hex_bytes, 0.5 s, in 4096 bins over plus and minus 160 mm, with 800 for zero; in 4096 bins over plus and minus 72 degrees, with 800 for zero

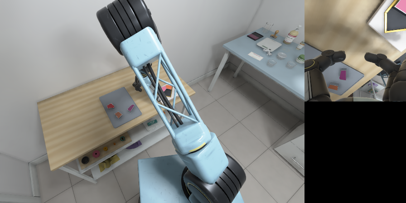R -55 819 672, 1 100 0, 91 0 -42, 42, tips 0 -34 158, 30 124 157, 0 32 160, -30 124 157. Camera 881, 0 81 59, 100 0 0

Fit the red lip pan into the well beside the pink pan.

3D139D8167FF7F53B2B82800800800800800800800800800800800800
